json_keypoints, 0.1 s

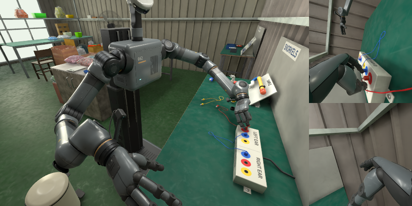R 557 -455 243, 69 50 -52, 70 -64 32, 96, tips 17 -13 122, 29 106 123, 6 107 125, -18 107 121. L 666 144 77, 63 -26 -73, 14 97 -22, 14, tips 17 -25 124, 25 -67 125, 6 -44 74, -13 -40 66. Base. Camera 651 -610 559, -53 67 -51, 79 62 0
{"right": {"points": [473.9, -515.5, 305.0, 516.0, -418.5, 224.0, 597.5, -492.3, 261.1], "thumb": [16.8, -12.7, 121.9], "index": [29.1, 106.0, 123.5], "middle": [5.6, 107.0, 124.6], "ring": [-18.0, 106.8, 121.1]}, "left": {"points": [590.9, 175.3, 164.8, 668.8, 160.9, 73.0, 664.1, 128.0, 80.6], "thumb": [16.9, -24.9, 123.5], "index": [25.4, -67.4, 124.6], "middle": [5.6, -43.5, 74.4], "ring": [-13.1, -39.9, 66.3]}, "base": [0.0, 0.0, 0.000]}

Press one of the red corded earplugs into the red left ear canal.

{"right": {"points": [473.9, -515.4, 305.1, 516.0, -418.4, 224.0, 597.6, -492.1, 261.1]}, "left": {"points": [601.0, 179.1, 186.2, 671.6, 174.4, 87.8, 667.4, 140.8, 92.3], "thumb": [16.7, -25.1, 123.5], "index": [25.6, -67.4, 124.7], "middle": [5.6, -43.6, 74.3], "ring": [-13.3, -40.2, 66.0]}}
